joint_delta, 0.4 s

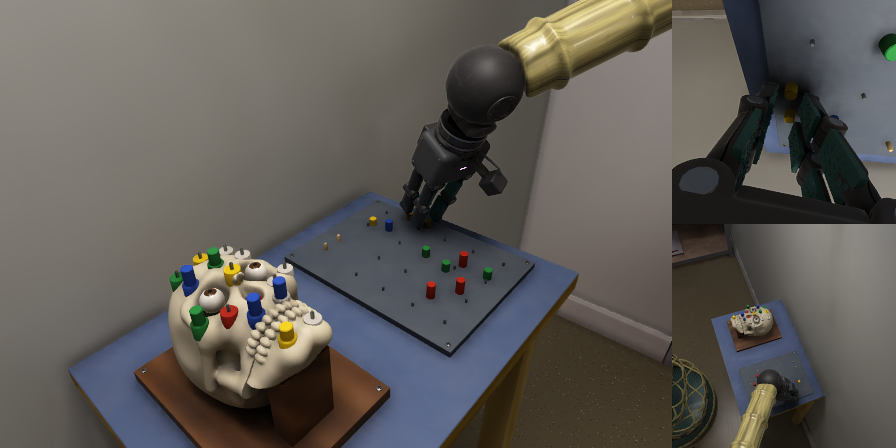R joints 126 48 49 124 -103 -62 83, 699 -212 32, 42 -4 -91, 11 99 0, 23. Torso joints 461. Camera 240 244 414, 71 -46 -54, -57 -82 -5

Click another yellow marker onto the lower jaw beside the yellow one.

R499500500500499501501477
